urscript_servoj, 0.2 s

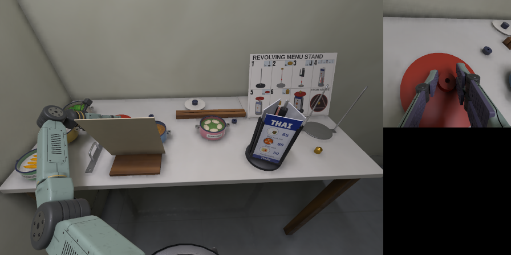R joints -60 67 51 54 85 76 42, 894 299 30, 61 -53 -58, -48 -84 26, 31. Torso joints 611. Base. Camera 239 -8 548, 74 -7 -67, -9 -100 0
servoj([-1.0532, 1.1750, 0.8920, 0.9348, 1.4852, 1.3249, 0.7406])
rq_move(189)
set_torso([0.611])
set_base([0.000, 0.000, 0.0000])

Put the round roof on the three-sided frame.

servoj([-1.0553, 1.1741, 0.8929, 0.9427, 1.4867, 1.3240, 0.7361])
rq_move(213)
set_base([0.000, 0.000, -0.0001])
